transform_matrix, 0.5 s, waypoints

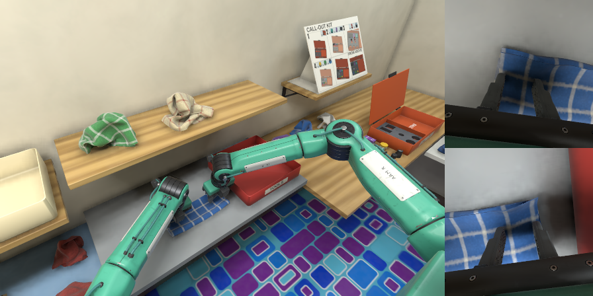R 727 -70 862, 27 0 -96, 1 -100 0, 40. L 725 111 862, 25 0 -97, 1 -100 1, 40. Base. Camera 183 281 1605, 64 -46 -61, -58 -81 -1
right matrix: 0.964 0.005 0.266 0.727 0.006 -1.000 -0.001 -0.070 0.266 0.002 -0.964 0.862; gripper: 0.040
left matrix: 0.968 0.011 0.252 0.725 0.012 -1.000 -0.002 0.111 0.252 0.005 -0.968 0.862; gripper: 0.040
base: 0.000 0.000 0.000

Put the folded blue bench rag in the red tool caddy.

right matrix: 0.964 0.005 0.266 0.730 0.005 -1.000 -0.001 -0.070 0.266 0.002 -0.964 0.855
left matrix: 0.968 0.011 0.252 0.727 0.011 -1.000 -0.002 0.111 0.252 0.005 -0.968 0.854
